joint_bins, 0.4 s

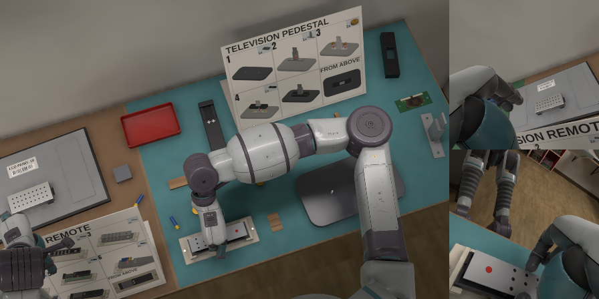R joints 128 41 -91 111 126 -82 -83, 562 -52 36, 1 1 -100, -87 50 0, 18, tips 24 31 134, 25 85 135, 8 55 84. L joints 112 46 -27 106 61 -115 33, 741 330 336, 0 0 -100, -100 0 0, 119, tips 21 14 152, 30 -130 154, 6 -130 154. Torso joints 256. Base. Camera 156 164 1757, 32 -21 -92, -61 -79 -3

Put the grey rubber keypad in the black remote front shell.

126 129 128 129 126 129 127 34 128 128 128 128 128 128 128 128 128 128 128 128 128 128 128 128 255 128 128 128 128 128 128 128 128 128 128 128 128 128
